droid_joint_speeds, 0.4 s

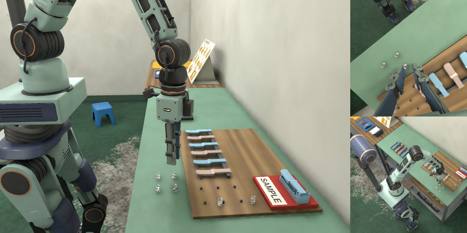R joints 19 35 -7 116 8 30 -10, 421 -182 71, 0 0 -100, 36 93 0, 22. Torso joints 439. Base. Camera 394 -793 435, 5 93 -38, 100 -5 0

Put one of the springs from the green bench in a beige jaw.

[0.06, 0.11, 0.01, -0.03, 0.01, -0.09, -0.05, 0.84, 0.000, 0.000, 0.000, 0.000]
